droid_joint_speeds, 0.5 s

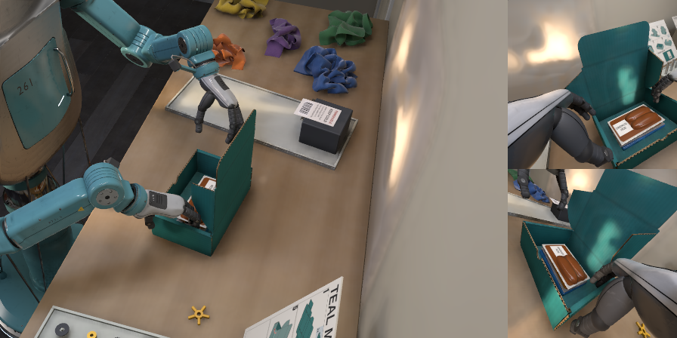R joints 33 32 -36 108 38 -68 23, 503 -130 926, 0 19 -98, 93 37 7, 74, tips 16 2 125, 21 91 125, 4 93 125. L joints 34 23 -23 110 39 -80 39, 515 110 999, -4 -46 -88, -100 9 -1, 66, tips 15 -6 124, 22 -87 126, 4 -88 125. Torso joints 356. Base. Camera 838 -803 1883, -16 68 -72, 95 30 7

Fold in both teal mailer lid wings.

[-0.02, -0.03, 0.00, 0.03, -0.08, -0.03, 0.09, 0.34, 0.000, -0.014, -0.002, 0.000, 0.003, -0.001, 0.000, -0.005, 0.000, 0.30, 0.05, -0.02, -0.48, 0.06, 0.04, -0.31, 0.32, 0.000, 0.000, 0.000, 0.000, 0.000, 0.000, 0.000, 0.000, 0.000, 0.000, 0.000, 0.000, 0.000]
